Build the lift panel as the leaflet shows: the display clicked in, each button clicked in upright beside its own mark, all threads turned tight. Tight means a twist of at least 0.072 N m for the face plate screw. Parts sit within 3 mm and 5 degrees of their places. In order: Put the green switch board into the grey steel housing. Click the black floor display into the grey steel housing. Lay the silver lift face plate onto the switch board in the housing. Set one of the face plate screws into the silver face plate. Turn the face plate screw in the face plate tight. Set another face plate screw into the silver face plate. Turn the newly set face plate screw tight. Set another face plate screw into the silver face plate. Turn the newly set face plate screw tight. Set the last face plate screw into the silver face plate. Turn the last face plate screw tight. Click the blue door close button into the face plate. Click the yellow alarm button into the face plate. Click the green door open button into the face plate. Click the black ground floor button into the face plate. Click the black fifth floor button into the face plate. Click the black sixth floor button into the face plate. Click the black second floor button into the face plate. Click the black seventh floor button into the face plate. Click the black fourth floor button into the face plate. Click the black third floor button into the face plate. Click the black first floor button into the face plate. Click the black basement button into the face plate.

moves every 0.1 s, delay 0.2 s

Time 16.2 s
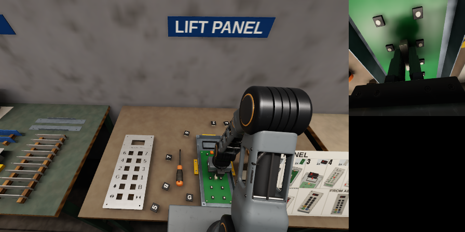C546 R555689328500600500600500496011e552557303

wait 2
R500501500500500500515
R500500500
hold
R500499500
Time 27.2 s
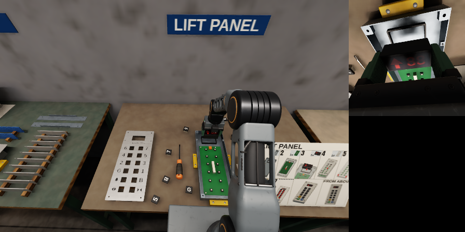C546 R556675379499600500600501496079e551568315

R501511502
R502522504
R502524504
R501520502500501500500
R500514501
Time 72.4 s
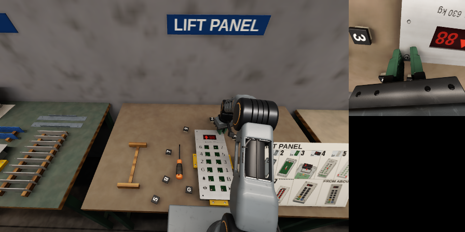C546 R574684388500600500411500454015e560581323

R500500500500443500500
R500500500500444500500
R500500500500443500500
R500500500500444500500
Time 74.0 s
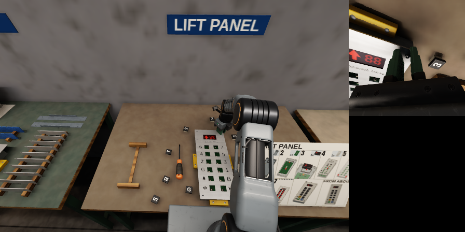C546 R574684388500600499573501568015e560582323

R500500500500444500500
R500500500500443500500
R500501500500444500500
R500501500500444500500
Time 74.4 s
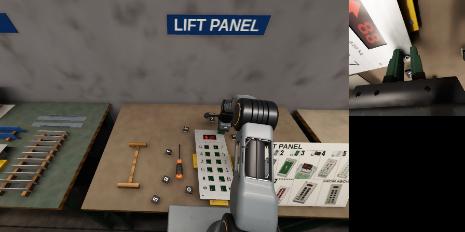C546 R574684388500600499496501600015e560582323

R500501500500448500500
R500501500500467500500
hold
hold
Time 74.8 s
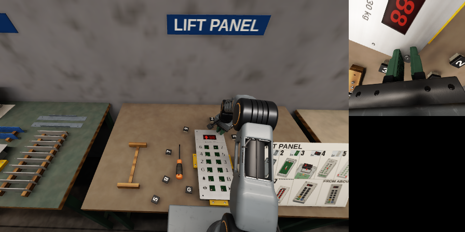C546 R574685389500600499426501568015e560582323

R500501499500500500500
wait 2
R499500499500500500485
R500499499500504500500
R500498500500525500500
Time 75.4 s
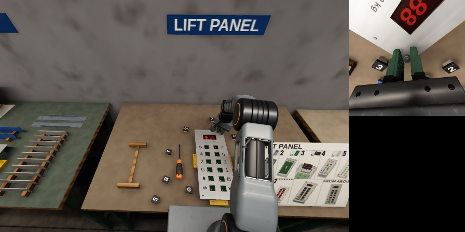C546 R574685388500600500423500564015e560582323

R501498501500546500500
R500499501500556500500
R501500500500557500500
R501500500500558500500
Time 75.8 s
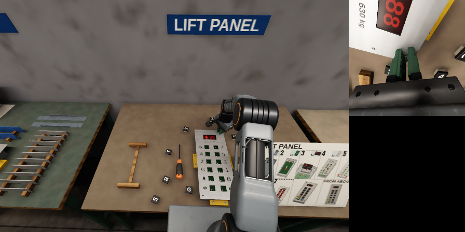C546 R574684388500600499471501596007e560581323

R501500500500558500500
R500500499500558500500
R500500499500557500500
R500500499500557500500
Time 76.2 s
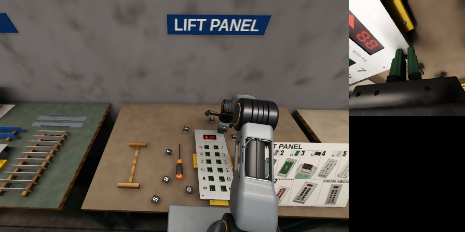C546 R574684389500600500555500583007e560581323

R500500499500558501500
R500500499500558501500
R500500499499557501500
R500500499499557501500
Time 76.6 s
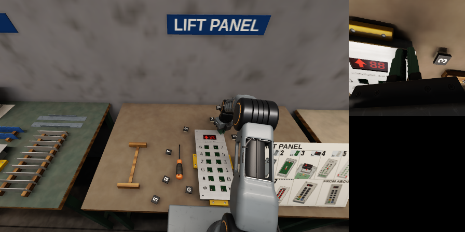C546 R574684389499600501599500511007e560581323

R500500499500558501500
R499500499500558500500
R499500499500557500500
R499500499500557501500
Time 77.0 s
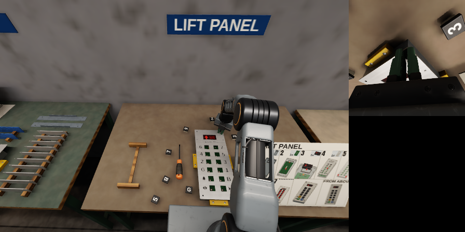C546 R574684389500600501573501431007e560581323

R499500499500556501500
R498500499500544501500
R498500500500531500500
R498500500500519500500
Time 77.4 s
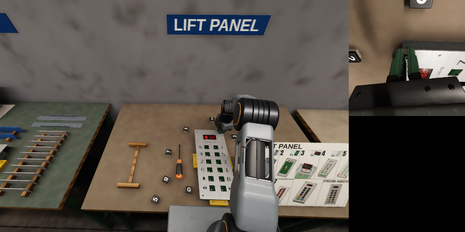C546 R574684388500600501503501400007e560581323

R498500500500512500500
R498500500500506501500
hold
hold
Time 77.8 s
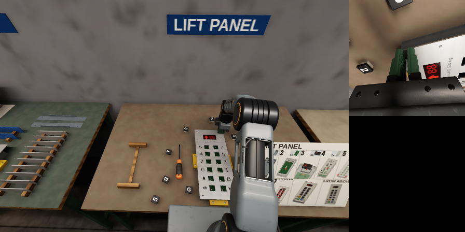C546 R574684388500600501482501402007e560581323

R499500500500519500500
R499500500500538500500
R499500500500545500500
R499500500500546500500
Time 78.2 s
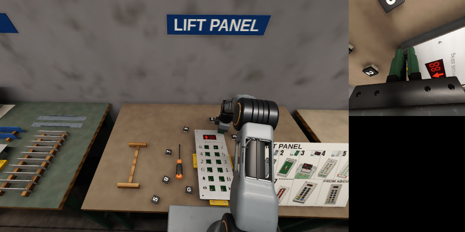C546 R574684388501600500455501410007e560581323

R500500500500546501500
R500500499500543501510
R500500499500531500508
R500500499500517500500
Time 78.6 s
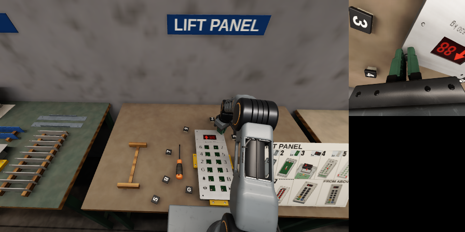C546 R574684389500600500409500458007e560581323

R500500500500506500500
hold
hold
hold
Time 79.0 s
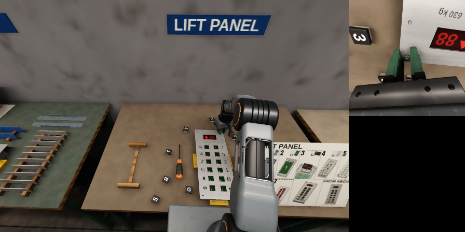C546 R574684388500600500404500472015e560581323

R500500500
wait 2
R500490500
R502480499500498500500
R511480496500487500500
R522487492500474500508
R533494489500461500500
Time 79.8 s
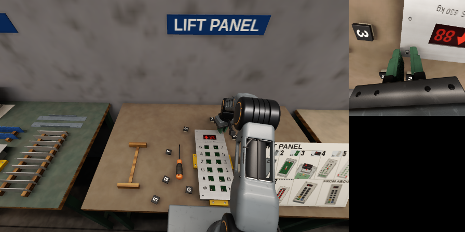C546 R575679388500600500405500468015e561578321

R540499487500452500500
R542501486500448499500
R543502485500447499500
R543502485500447500500
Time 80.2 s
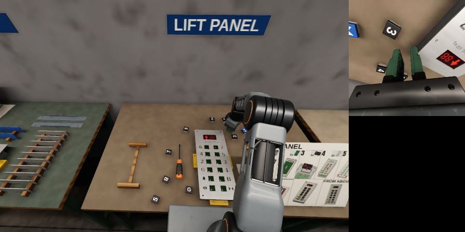C546 R590677383500600501441500419023e568576318

R543502486500448500500
R543501486500448499500
R543501485500447499500
R543502485500447499500
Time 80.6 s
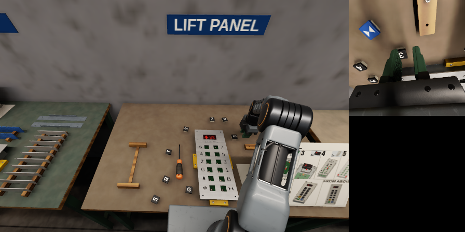C546 R608678376499600501516501401023e578578314

R543502485499448499500
R543501486499447499500
R540501486500450500500
R532501489500460500500
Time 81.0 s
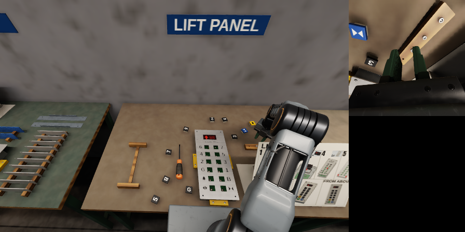C546 R627678370500600500582501442023e587582312

R522501492500472499500
R511501497500485499500
hold
R500500500
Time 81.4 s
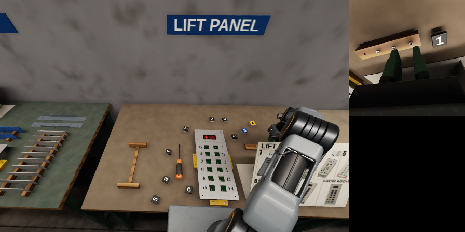C546 R640679365499600500600501492023e592585310

hold
hold
hold
R500511501500499500500
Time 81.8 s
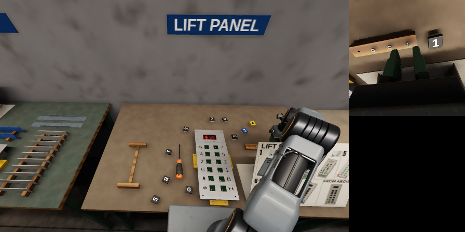C546 R640679365500600500600501494023e592585310

R501521501500498500500
R501523501
R501517501
R500511500
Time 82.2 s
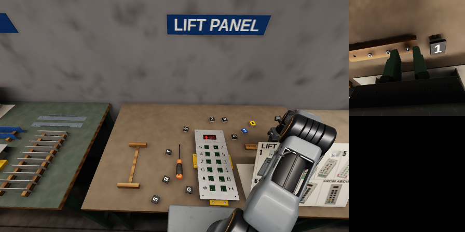C546 R640686366499600500600501496023e594590311

R500507500
hold
hold
hold
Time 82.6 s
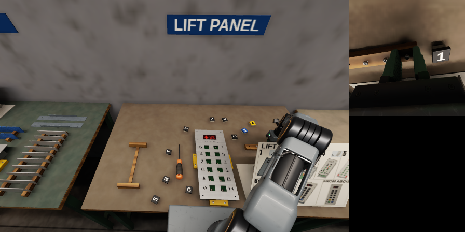C546 R640689366499600500600501496023e594592312

R500500500
R500500500500500500476
hold
hold
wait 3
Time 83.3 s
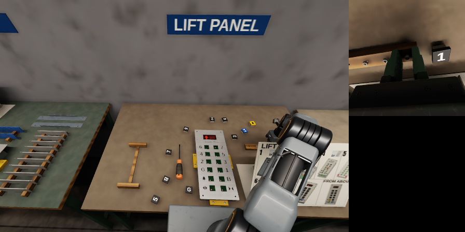C546 R640689366499600500600501496012e594592312

R500498500
R500490500
R498480500500499500500
R490474498500492500500
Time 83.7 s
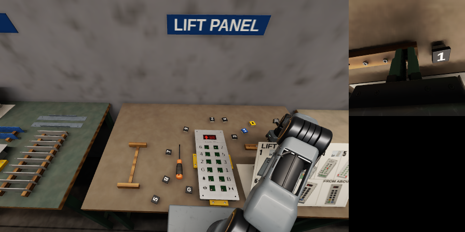C546 R640688366499600500600501496008e594591312

R480473496499484500500
R465482492499472500500
R451492490500460500500
R444498489500455500500
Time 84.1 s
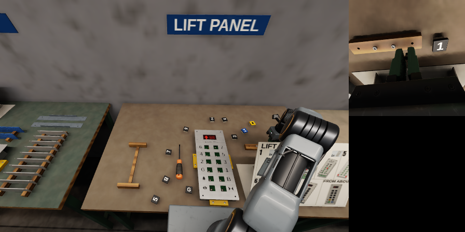C546 R634678365500600500599500513008e588579309

R442500488499454501500
R441500487499453501500
R441500488500452500500
R442500488500453500500
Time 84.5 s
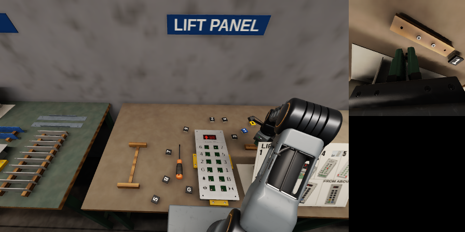C546 R610677360500600499568501573008e576567307

R442500487499453500500
R443500484499452500500
R444500481500452501500
R446500477500453501500
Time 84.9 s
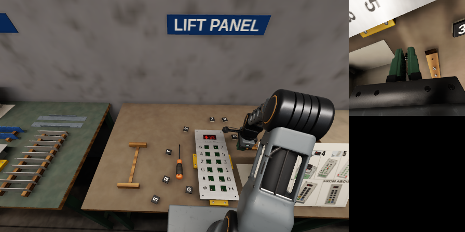C546 R584677354501600499502501600008e563560304

R447500473500453500500
R448500470500452500500
R450500469499453501500
R451500469499455501500
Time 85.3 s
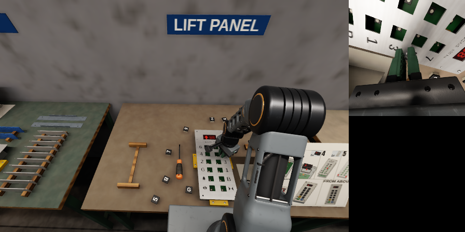C546 R560676343501600500436501576008e552554298

R454500471500458501500
R465500478500468501500
R479500487500480501500
R490500495500491500500
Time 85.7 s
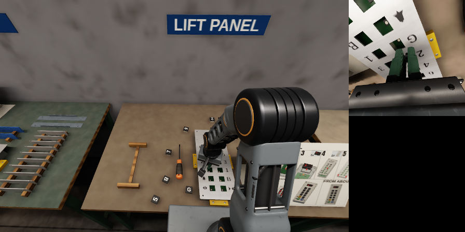C546 R540676330501600500402501521008e543550292

hold
hold
hold
hold
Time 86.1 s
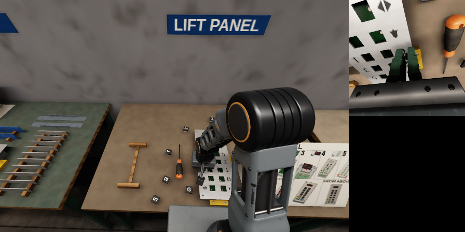C546 R536676328501600500400501509008e541550291

B499500501
B490500500
B475500500
B461500500
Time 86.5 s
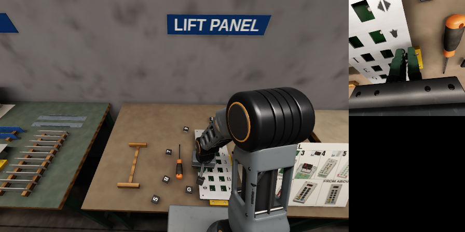C546 R536677328501600500400501509008e541550290

B453500500
B453500500
B461500500
B474500500
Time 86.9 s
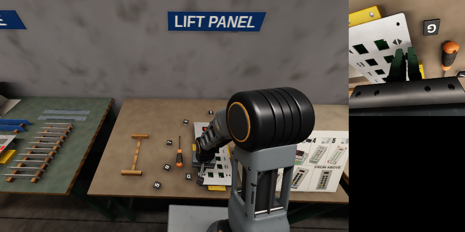C546 R536676328501600500400501509008e541550292

hold
hold
hold
hold
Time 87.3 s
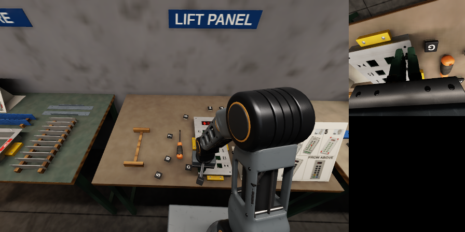C546 R536676328501600500400501509008e541550291

R499505497
R498511496
R498508497
hold
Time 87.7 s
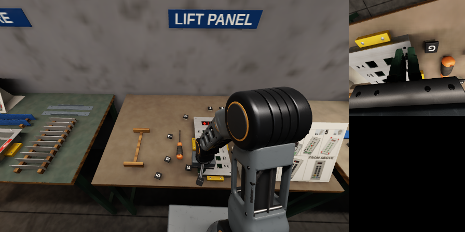C546 R536679327501600500400501509008e540551293

R500500500
hold
R501501500
R504503501
R506506503
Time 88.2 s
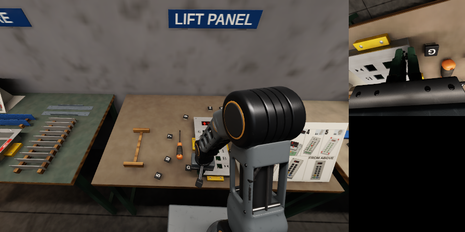C546 R535679327501600500400501509008e540551294

R505508503
R502508501
R500506500
R500504500
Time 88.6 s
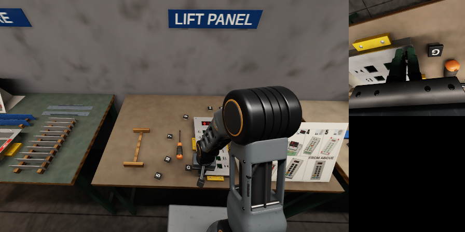C546 R537682328501600500400501509008e541553297

hold
hold
R500502500500524500500
R500502500500549500500
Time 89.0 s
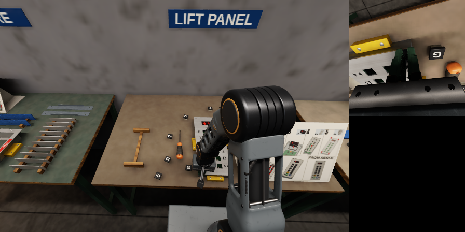C546 R537683328501600500400501509008e541554298

R500502500500558500500
R501502500500560500500
R501502500500559501500
R501502500500559501500
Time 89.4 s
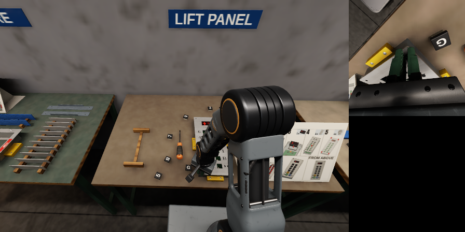C546 R537683328501600500429501570008e541554298

R501502499500559500500
R501502499499559500500
R500502499499559500500
R500502499499560500500
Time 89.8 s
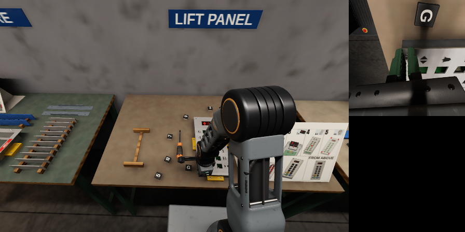C546 R537683328500600500509500600008e541554298

R500502499500559500500
R500502499500559500500
R500502499500559501500
R500502499500560501500
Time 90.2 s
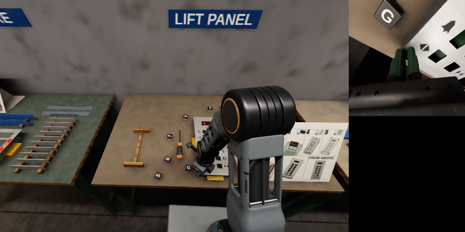C546 R537683328500600500583500556008e541554298

R500502499499560501500
R500502499499560501500
R500502499500559501500
R500502499500559500500
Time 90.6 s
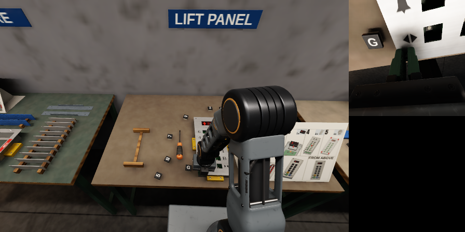C546 R537683328499600500595501470008e541554298

R500502499499559500500
R499502499500559501500
R499502499500560501500
R499502499500558501500
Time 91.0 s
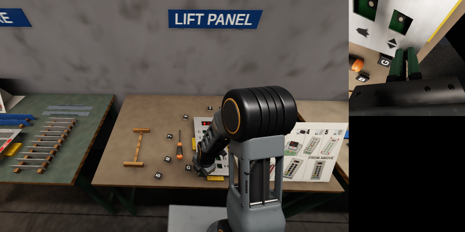C546 R537683328499600501537501407008e541554298

R500502500500559500500
R500502500499560500500
R500502500500560501500
R500502500500555501510
